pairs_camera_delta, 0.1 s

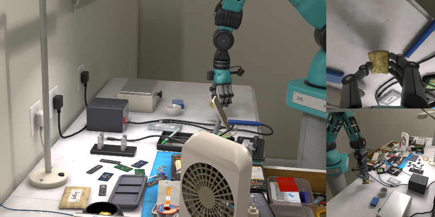R 200 -25 1918, -3 95 30, 47 28 -84, 34, tips 0 -25 122, 19 23 124, 0 23 124, -19 23 124. Camera 1369, 3 -95 -30

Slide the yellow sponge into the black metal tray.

position x=-8 y=-6 z=-18 grip=-2 thumb thumb_x=+0 thumb_y=+1 thumb_z=+0 index index_x=+0 index_y=-1 index_z=-1 middle middle_x=+0 middle_y=-1 middle_z=-1 ring ring_x=+0 ring_y=-1 ring_z=-1
